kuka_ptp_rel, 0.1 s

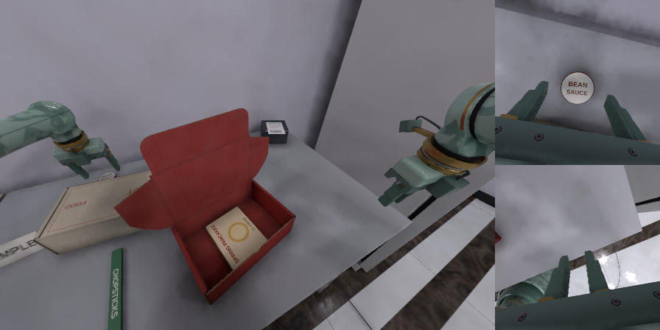R joints 102 73 -71 126 136 -123 81, 446 -320 151, 14 0 -99, 26 -97 3, 23. L joints 106 54 -95 58 116 -93 57, 639 506 58, 15 7 -99, 42 -91 0, 82. Torso joints 201. Base. Head 0 40. Camera 215 0 443, 76 0 -65, 0 -100 0

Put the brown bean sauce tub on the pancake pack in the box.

L: PTP_REL {A1 -1.52, A2 -0.30, A3 0.16, A4 -0.56, A5 -0.80, A6 1.76, A7 -0.84}
